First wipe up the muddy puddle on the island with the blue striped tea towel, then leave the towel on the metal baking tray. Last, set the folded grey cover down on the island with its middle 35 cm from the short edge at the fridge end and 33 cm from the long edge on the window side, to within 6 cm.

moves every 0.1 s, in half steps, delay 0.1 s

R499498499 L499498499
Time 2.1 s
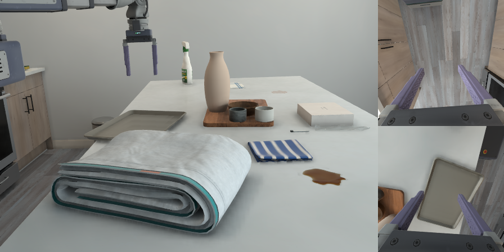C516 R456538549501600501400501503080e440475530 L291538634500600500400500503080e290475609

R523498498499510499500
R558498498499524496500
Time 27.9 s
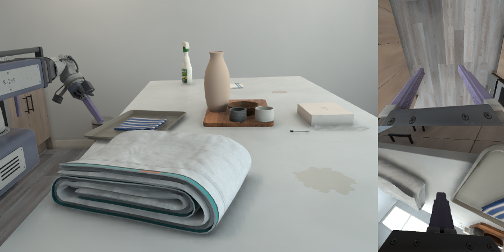C516 R423572525556570456525536590000e384528529 L291590634500600500400500503080e290528609

R491498443510534490500
R496504446509530497500
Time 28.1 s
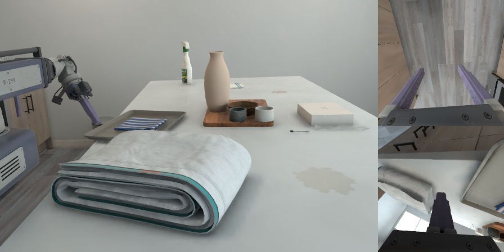C516 R422571521554570453535533588000e384528526 L291590634500600500400500503080e290528609

R507514449504524513500
R517522454499516528500
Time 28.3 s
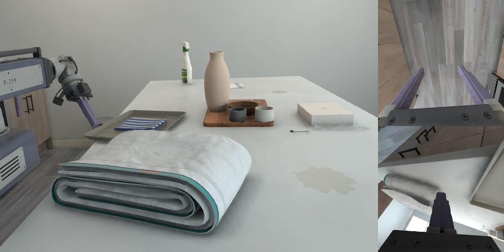C516 R422572514548571449546529584000e385528522 L291590634500600500400500503080e290528609

R524526456499512537500
R524526456501512540500
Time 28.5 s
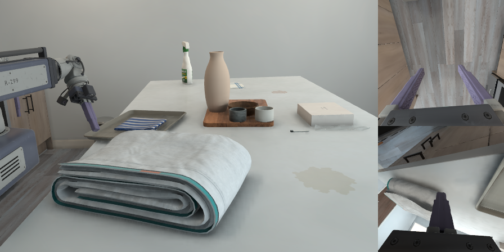C516 R424575509538575446547535581000e391528520 L291590634500600500400500503080e290528609

R521524458504512540500
R516522461509510539500
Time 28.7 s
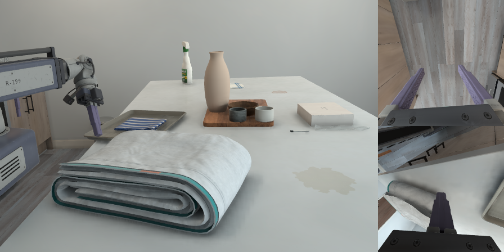C516 R426578505525580445545541579000e399528517 L291590634500600500400500503080e290528609

R511522465511508539500
R508518471514508536500
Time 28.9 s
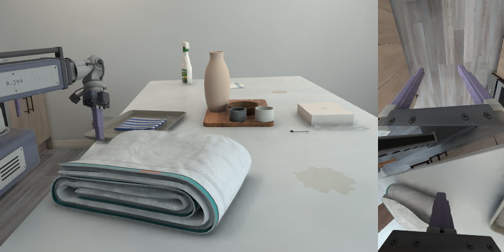C516 R428580501512584447542544579000e407528514 L291590634500600500400500503080e290528609

R509516472516510535500
R509514472520510533500
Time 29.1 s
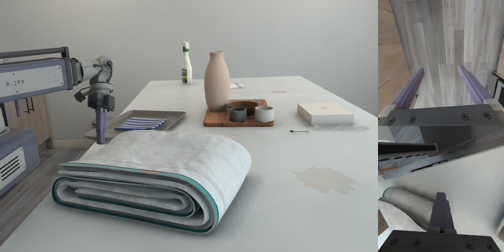C516 R429582499499587451539546580000e413528510 L291590634500600500400500503080e290528609

R508510473521508532500
R508508476524508529500
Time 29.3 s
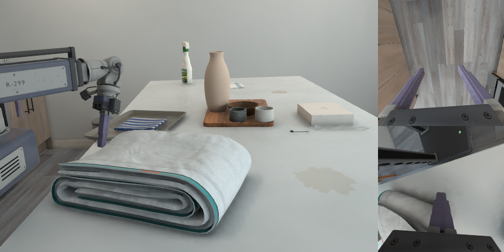C516 R430584496487589457536544582000e420528505 L291590634500600500400500503080e290528609

R509506481526508528500
R512502483527508524500
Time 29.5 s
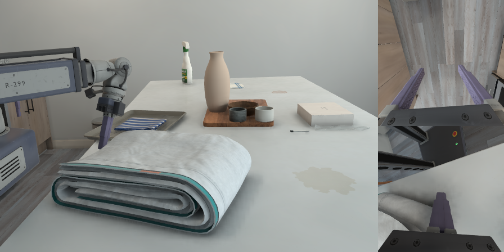C516 R430585493477591465534541585000e425528500 L291590634500600500400500503080e290528609

R509500489519504515500
R503498494508502506500
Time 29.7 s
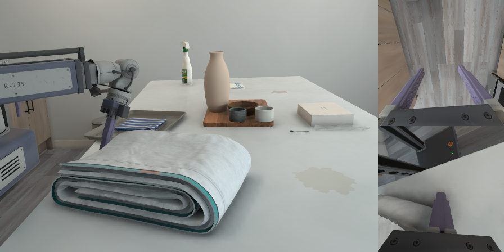C516 R432585492469592475534536587000e430528494 L291590634500600500400500503080e290528609

hold
hold
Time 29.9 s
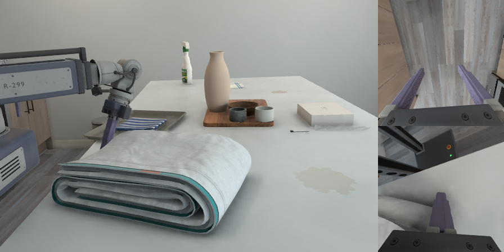C516 R432585492468592476533535588000e432528492 L291590634500600500400500503080e290528609

hold
R514498476503500503500
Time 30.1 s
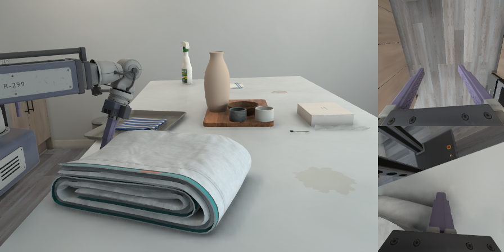C516 R432585492468592476533535588000e432528492 L291590634500600500400500503080e290528609

R527498456507498504500
R533498442510498507500
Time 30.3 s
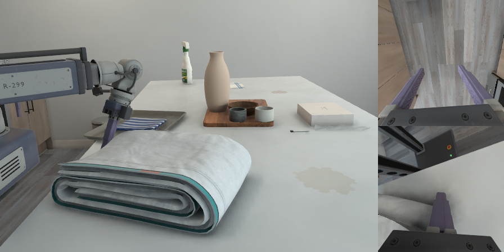C516 R433585489467591477533534588000e433528491 L291590634500600500400500503080e290528609

R532498440511498506500
R531498439510498505500
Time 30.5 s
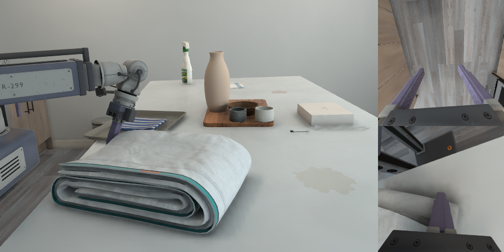C516 R437585483464591480531531590000e436528485 L291590634500600500400500503080e290528609

R528498439510498505500
R526498434510498505500
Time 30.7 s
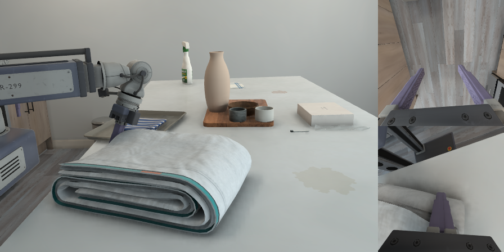C516 R439585479463591483531529591000e440528479 L291590634500600500400500503080e290528609

R525498433510500502500
R524500432510500502500
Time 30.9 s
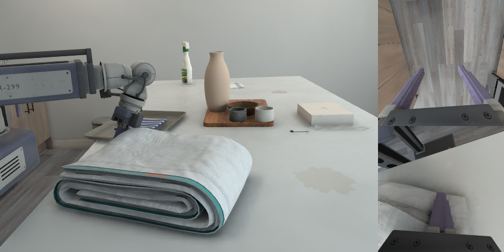C516 R442585472461591487529525592000e442528473 L290590634500600500400500503080e289528609

R522500430510500499500
R522500430510498499500
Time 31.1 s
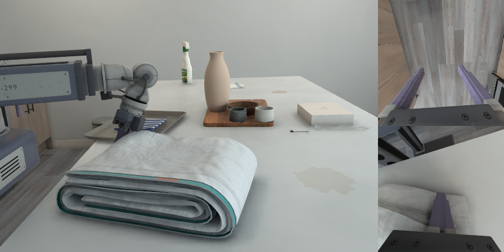C516 R444585465461592491529522593000e444528466 L291590634500600500400500503080e290528609

R521502431510498496500
R524504432510498493500
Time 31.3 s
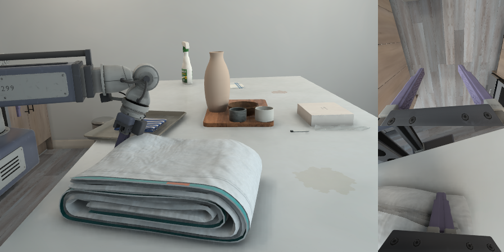C516 R446585459461592494528518594000e446528460 L291590634500600500400500503080e290528609

R527506432510498490500
R531508433509498489500
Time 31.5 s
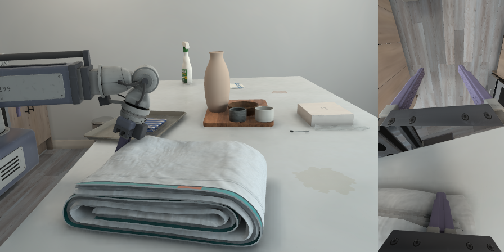C516 R448586452463593498528514595000e446528453 L291590634500600500400500503080e290528609

R536510436508496485500
R546510441505496482500
